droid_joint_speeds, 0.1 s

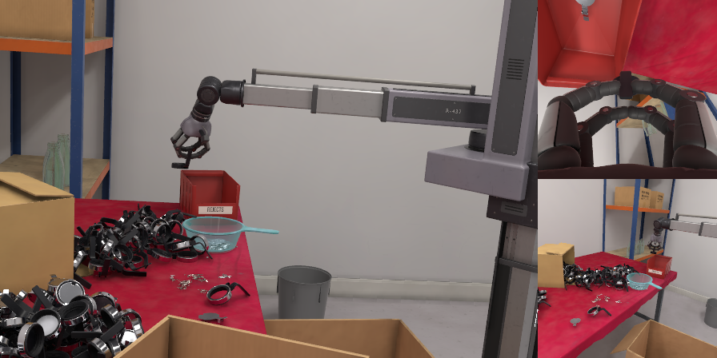R joints -35 185 187 -21 -72 -30, 856 472 189, 45 -9 -89, 34 94 8, 8, tips 18 -13 130, 18 11 131, -18 6 130, -18 -5 130. Torso joints 797. Camera -774 2070 606, 61 -76 -20, -77 -64 7

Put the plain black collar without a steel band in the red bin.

[-0.07, -0.038, -0.038, -0.39, -0.36, 0.52, 1.00, 0.000, 0.000, 0.000, 0.000, 0.000, 0.000, 0.000, 0.000, 0.000, 0.000, 0.000, 0.000, 0.000]
